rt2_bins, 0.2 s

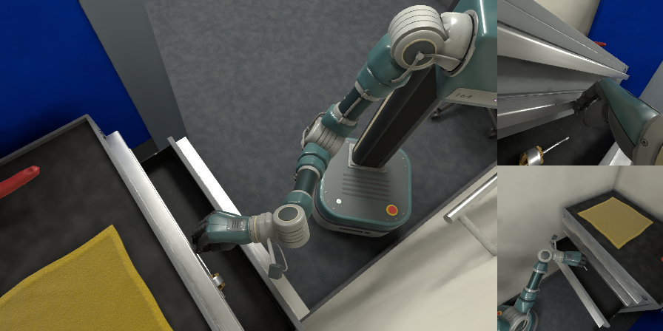R 507 -546 158, 32 -55 -78, -10 -83 54, 0, tips 13 41 123, 22 49 125, 4 52 125, -13 51 122, -28 53 109. Camera 631 -414 962, -40 -7 -91, -17 98 0

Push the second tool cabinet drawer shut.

0 112 145 128 130 130 128 255 128 128 128 128 128 128 128 128 128 128 128 128 128 128 128
